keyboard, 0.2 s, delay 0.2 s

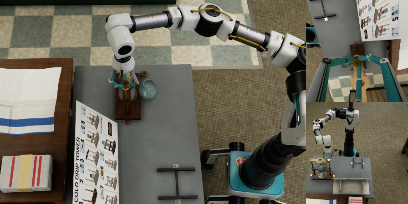R -74 1302 715, 0 100 0, -81 0 59, 20, tips 0 -15 198, 14 3 198, -13 16 199. Camera 1614, 3 90 44, 100 -3 0

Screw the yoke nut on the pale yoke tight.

> w1 e2 z5 index 1 2 0 middle -2 -3 -1
